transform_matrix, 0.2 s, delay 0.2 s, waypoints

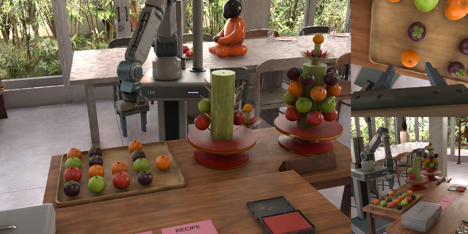R 574 -70 96, 0 0 -100, 62 -79 0, 67. Base. Camera 1686 183 590, -93 -8 -37, -8 100 -2
matrix: 0.788 0.616 0.002 0.574 0.616 -0.788 0.001 -0.070 0.002 0.000 -1.000 0.096; gripper: 0.067
base: 0.000 0.000 0.000

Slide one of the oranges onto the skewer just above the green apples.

matrix: 0.787 0.616 0.002 0.574 0.616 -0.788 0.002 -0.070 0.003 -0.001 -1.000 0.076
